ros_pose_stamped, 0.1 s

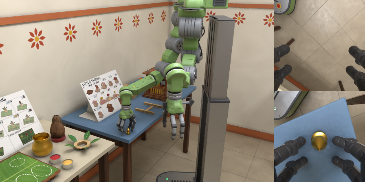R 430 30 25, -1 0 -100, 76 65 -1, 41, tips 19 -28 147, 18 28 146, -18 28 146, -18 -28 146. L 182 562 311, 0 0 -100, -27 96 0, 92, tips 19 54 147, 18 -54 147, -18 -54 146, -18 54 147. Base. Camera 286 1676 895, 4 -94 -34, -100 -5 0
right_pose: {position: {x: 0.4304, y: 0.0299, z: 0.0250}, orientation: {x: -0.418, y: -0.909, z: 0.003, w: 0.003}}
right_gripper: {position: 0.0407}
right_thumb: {thumb_x: 0.0189, thumb_y: -0.0285, thumb_z: 0.1470}
right_index: {index_x: 0.0184, index_y: 0.0282, index_z: 0.1463}
right_middle: {middle_x: -0.0184, middle_y: 0.0282, middle_z: 0.1463}
right_ring: {ring_x: -0.0184, ring_y: -0.0280, ring_z: 0.1462}
left_pose: {position: {x: 0.1825, y: 0.5621, z: 0.3112}, orientation: {x: 0.138, y: -0.990, z: -0.002, w: 0.001}}
left_gripper: {position: 0.0921}
left_thumb: {thumb_x: 0.0188, thumb_y: 0.0537, thumb_z: 0.1469}
left_index: {index_x: 0.0184, index_y: -0.0544, index_z: 0.1466}
left_middle: {middle_x: -0.0184, middle_y: -0.0544, middle_z: 0.1463}
left_ring: {ring_x: -0.0184, ring_y: 0.0543, ring_z: 0.1468}
base: {forward: 0.0000, left: 0.0000, turn_left: 0.000}

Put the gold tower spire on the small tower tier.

right_pose: {position: {x: 0.4310, y: 0.0297, z: 0.0237}, orientation: {x: -0.417, y: -0.909, z: 0.002, w: 0.000}}
right_gripper: {position: 0.0406}
right_thumb: {thumb_x: 0.0189, thumb_y: -0.0278, thumb_z: 0.1465}
right_index: {index_x: 0.0184, index_y: 0.0284, index_z: 0.1463}
right_middle: {middle_x: -0.0184, middle_y: 0.0284, middle_z: 0.1463}
right_ring: {ring_x: -0.0184, ring_y: -0.0282, ring_z: 0.1463}
left_pose: {position: {x: 0.1821, y: 0.5620, z: 0.3112}, orientation: {x: 0.139, y: -0.990, z: -0.002, w: 0.001}}
left_gripper: {position: 0.0922}
left_thumb: {thumb_x: 0.0188, thumb_y: 0.0538, thumb_z: 0.1469}
left_index: {index_x: 0.0184, index_y: -0.0542, index_z: 0.1466}
left_middle: {middle_x: -0.0184, middle_y: -0.0541, middle_z: 0.1464}
left_ring: {ring_x: -0.0184, ring_y: 0.0540, ring_z: 0.1468}
base: {forward: 0.0001, left: -0.0002, turn_left: 0.000}
